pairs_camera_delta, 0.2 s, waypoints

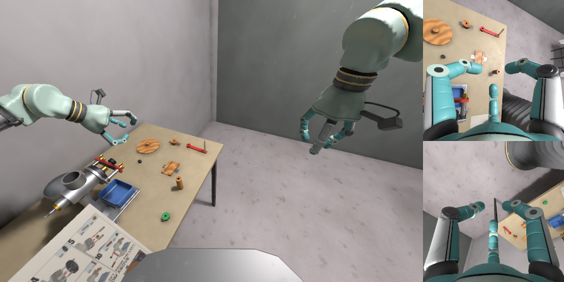R 271 6 408, -1 76 65, -100 -6 6, 38, tips 0 -27 146, 24 13 147, -24 14 146. L -307 -46 588, 50 23 83, 75 -59 -29, 44, tips 0 30 133, 26 -15 133, -26 -15 133. Base. Camera 1466, 0 -76 -65

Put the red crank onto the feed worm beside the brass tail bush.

R: position x=-7 y=+2 z=-8 rotation rx=+0.1 ry=+0.2 rz=-0.2 grip=-1 thumb thumb_x=+0 thumb_y=+1 thumb_z=+0 index index_x=+0 index_y=+0 index_z=+0 middle middle_x=+0 middle_y=+0 middle_z=+0 | L: position x=-6 y=+3 z=-7 rotation rx=+0.2 ry=+0.2 rz=-0.3 grip=+1 thumb thumb_x=+0 thumb_y=-1 thumb_z=+0 index index_x=+0 index_y=+0 index_z=+0 middle middle_x=+0 middle_y=+1 middle_z=+0 | base forward=+30 left=+7 turn_left=-3.5
